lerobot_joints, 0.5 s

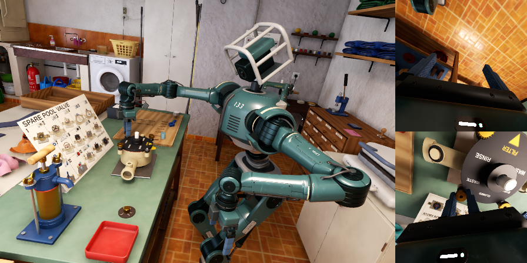R joints 88 29 -80 74 -94 98 -152, 557 -169 959, 0 0 -100, -28 96 1, 23. L joints 101 100 -116 129 -101 80 -149, 281 403 853, 0 0 -100, 0 100 0, 110. Torso joints 359. Base. Camera 571 916 1437, -29 -88 -38, -96 27 12
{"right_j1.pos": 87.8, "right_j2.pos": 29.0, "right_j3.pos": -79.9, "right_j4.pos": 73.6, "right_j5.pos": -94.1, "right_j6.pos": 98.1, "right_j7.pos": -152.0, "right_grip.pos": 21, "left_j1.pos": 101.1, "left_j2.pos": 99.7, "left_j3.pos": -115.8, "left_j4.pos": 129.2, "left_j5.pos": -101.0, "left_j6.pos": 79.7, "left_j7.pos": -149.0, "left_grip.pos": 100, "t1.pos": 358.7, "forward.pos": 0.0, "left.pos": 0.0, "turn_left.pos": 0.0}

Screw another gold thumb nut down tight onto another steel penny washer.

{"right_j1.pos": 87.3, "right_j2.pos": 28.9, "right_j3.pos": -79.6, "right_j4.pos": 73.2, "right_j5.pos": -94.2, "right_j6.pos": 98.0, "right_j7.pos": -138.1, "right_grip.pos": 11, "left_j1.pos": 101.1, "left_j2.pos": 99.6, "left_j3.pos": -115.8, "left_j4.pos": 129.2, "left_j5.pos": -101.0, "left_j6.pos": 79.7, "left_j7.pos": -148.9, "left_grip.pos": 100, "t1.pos": 358.7, "forward.pos": -0.1, "left.pos": -0.2, "turn_left.pos": 0.0}
